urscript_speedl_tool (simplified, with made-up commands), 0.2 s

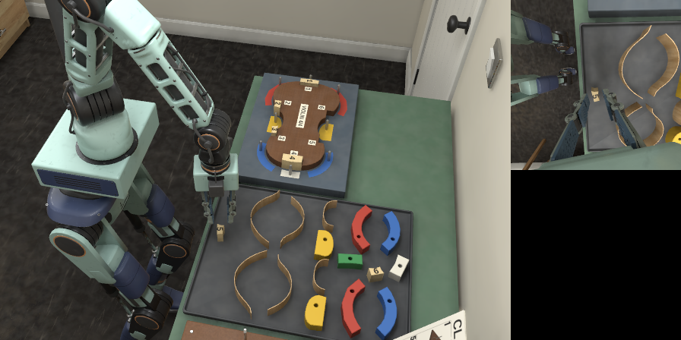R -84 1065 803, 1 100 0, 100 -1 4, 33. Base. Camera 1150, 0 75 66, 100 0 0

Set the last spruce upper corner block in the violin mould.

speedl(in_tool([-0.005, -0.009, 0.031, 0.00, 0.00, 0.00]), a=5)
rq_move(195)
set_base([0.000, 0.000, 0.00])
